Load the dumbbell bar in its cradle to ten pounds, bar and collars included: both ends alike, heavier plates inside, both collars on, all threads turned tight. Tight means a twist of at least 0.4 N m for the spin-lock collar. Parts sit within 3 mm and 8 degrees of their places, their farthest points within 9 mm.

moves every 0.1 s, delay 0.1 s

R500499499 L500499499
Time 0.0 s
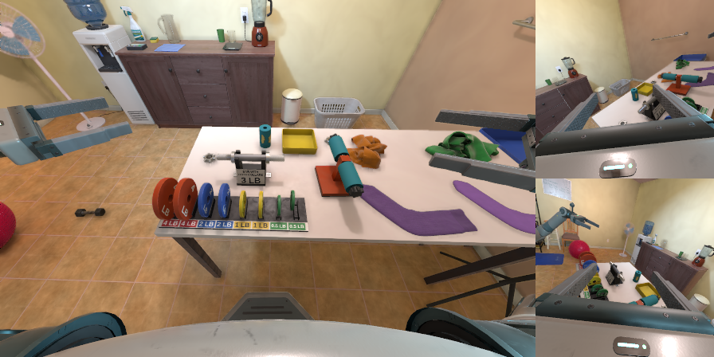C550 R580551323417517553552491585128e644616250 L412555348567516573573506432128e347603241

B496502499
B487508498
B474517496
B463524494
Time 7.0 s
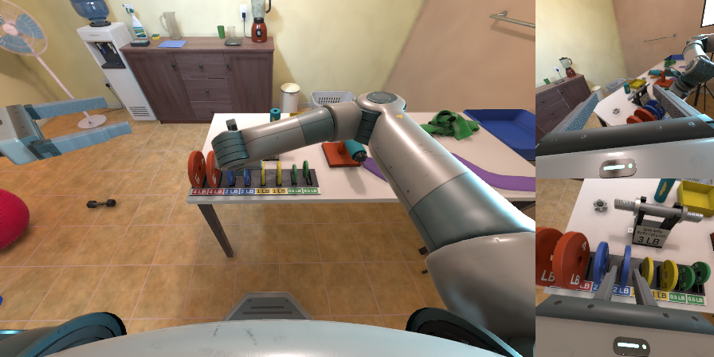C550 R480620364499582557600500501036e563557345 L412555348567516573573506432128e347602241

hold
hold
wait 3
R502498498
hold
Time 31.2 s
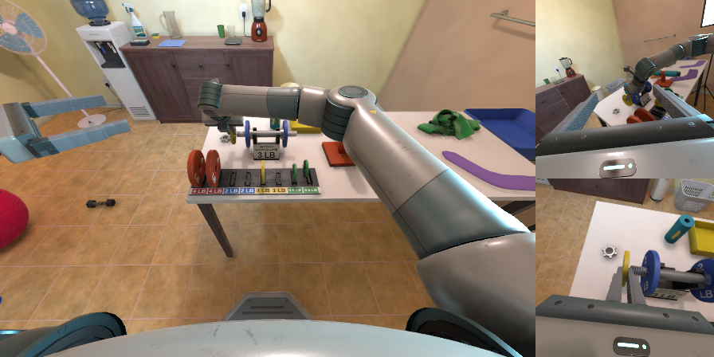C550 R463612409499581559600500501010e545553344 L412554348567516573573506432128e347601241

R505499499
R509500499
R513500499
R515499499
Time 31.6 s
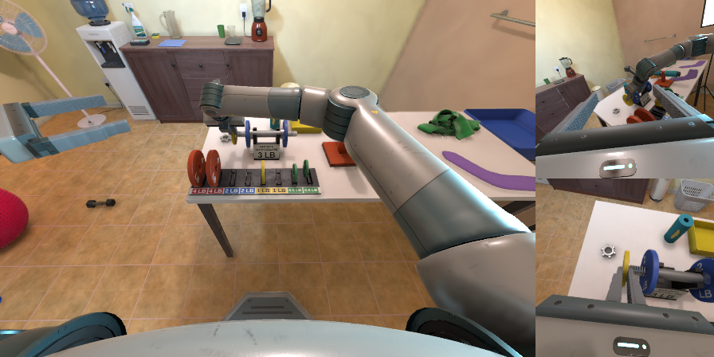C550 R465612409500581559600500501010e546553344 L413554348567516573573506432128e347601241

R517498499
R518498499
R518498499
R516498499
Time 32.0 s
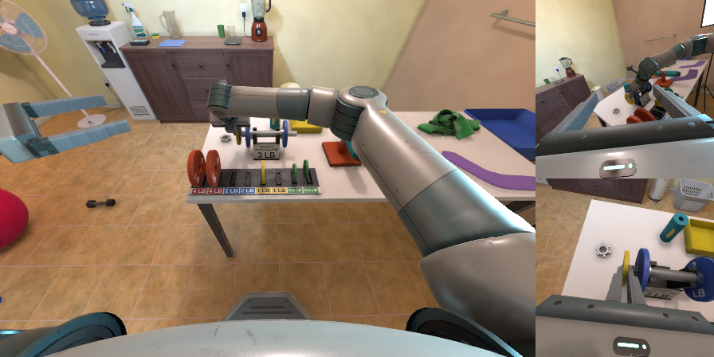C550 R470613409499581559600500501010e551553344 L412554348567516573573506432128e347601241

R511498499
R507498499
hold
hold
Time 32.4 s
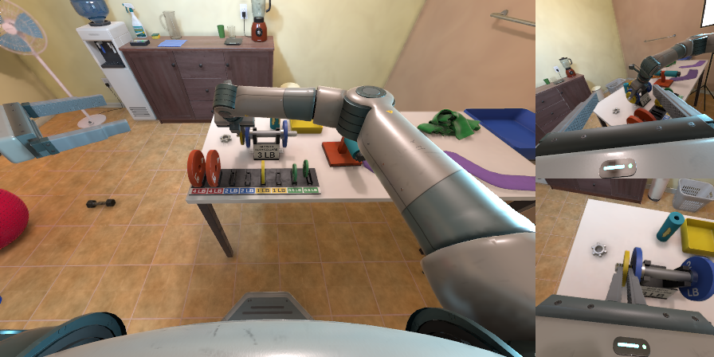C550 R473613409499581559600500501010e555553345 L412554348567516573573506432128e347601241

hold
R501499499500499500510
R501499499500499500508
R502499500500500500500
hold
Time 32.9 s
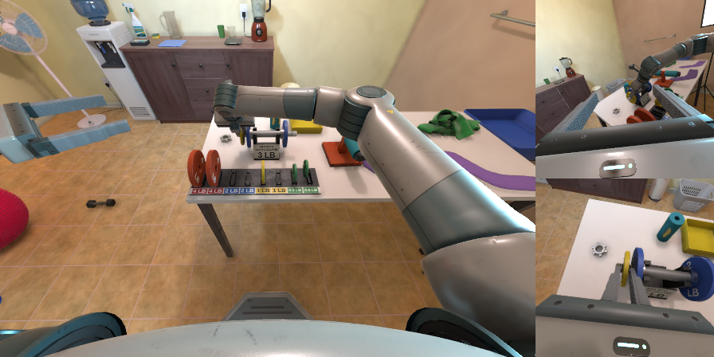C550 R473613409499581559600500502018e555553345 L412554348567516573573506432128e347601241

hold
hold
R501495496
R501487490
R502476481
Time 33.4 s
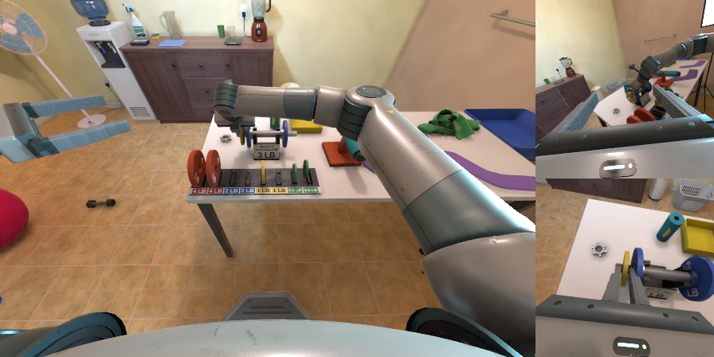C550 R473612409499581559600500501018e555553345 L412554348567516573573506432128e347601241

R502466473
R506465466
R511471459
R518484451499500500518
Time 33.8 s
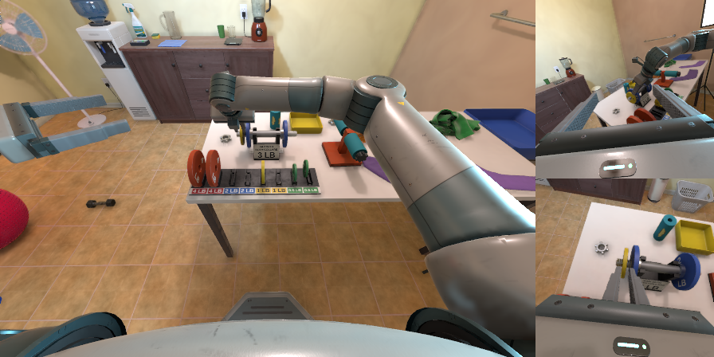C550 R474602399499580559600500501018e559547345 L412554348567516573573506432128e347601241

R526498445
R533510440e533505499
R537516437e531507498
R538519436498500500500
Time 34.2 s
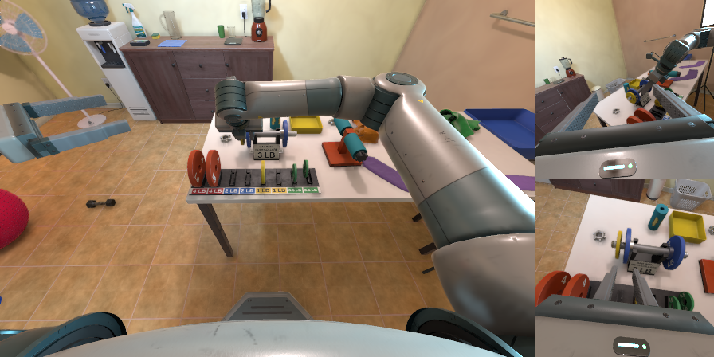C550 R482602383499581559600500502036e566547345 L412554348567516573573506432128e347601241

R537521437
R533524446
R527529461
R519534479
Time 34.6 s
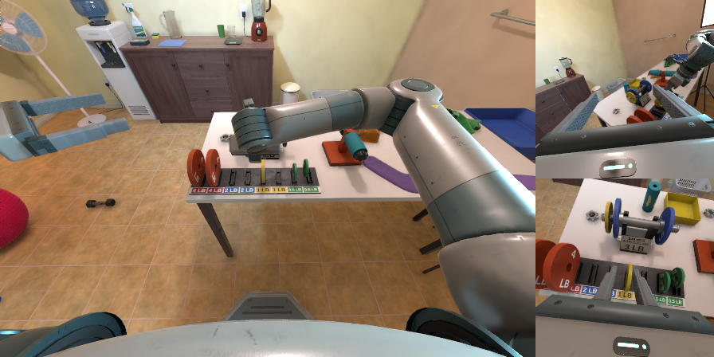C550 R493608365498581559600501502036e576549344 L412553348567516573573506432128e346600242

R512537495
R505535505e505521498
R502530509e502517498
R501522507e502511499
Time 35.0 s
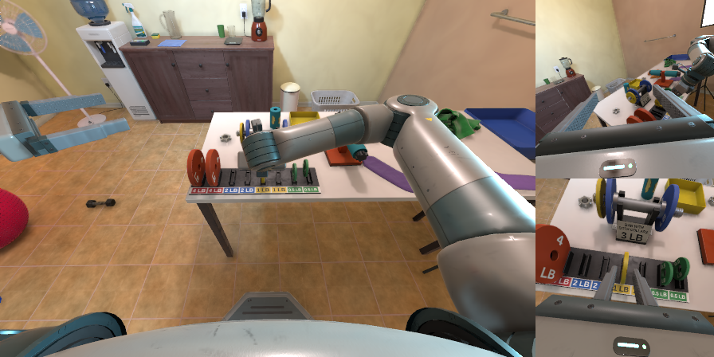C550 R496620363499582558600500502036e579558343 L412553348567516573573506432128e346601241

Re500507499
R501505501
hold
hold
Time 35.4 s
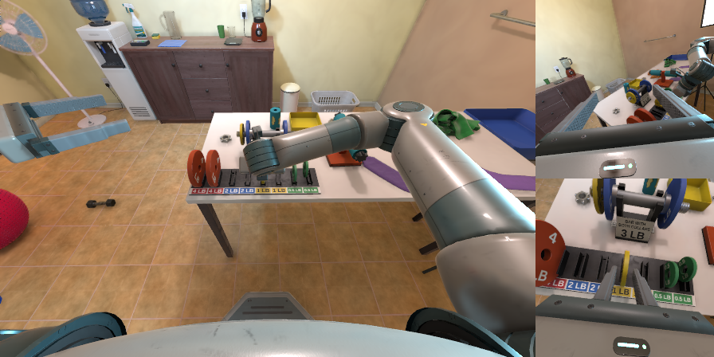C550 R496625365499582558600500502036e580561343 L412554348567516573573506432128e347601241

hold
hold
R501499499500500500464
hold
hold
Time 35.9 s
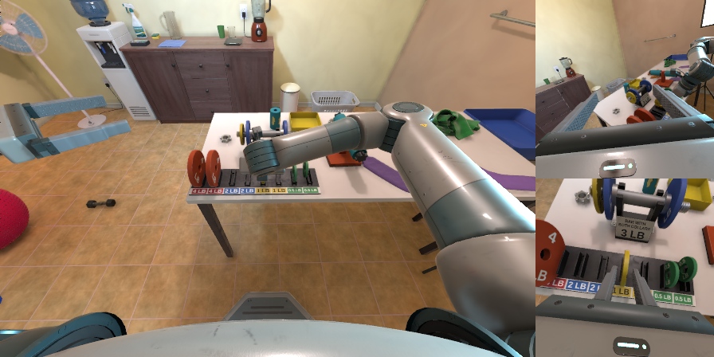C550 R496625365499582558600500502019e580561343 L412554348567516573573506432128e347602241

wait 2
R501498499
R501490499
R501480499
R501469500
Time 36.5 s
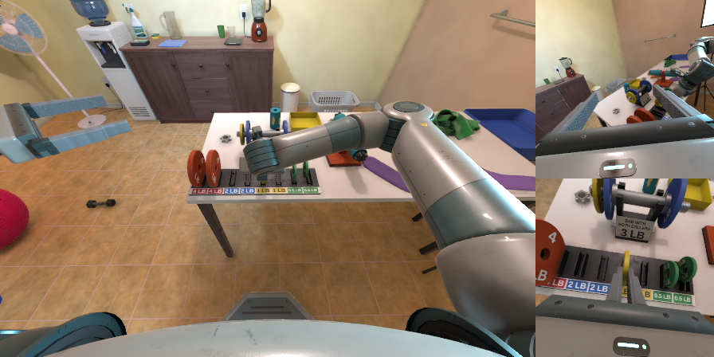C550 R496624365499582557600500502010e580561343 L412554348567516573573506432128e347601241

R501462499
R501462499
R501468499
R501478499
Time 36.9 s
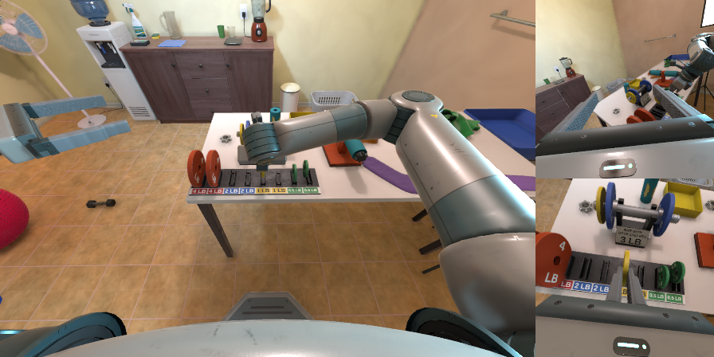C550 R496614365499582557600500502010e580555343 L412554348567516573573506432128e347601241

hold
hold
hold
hold
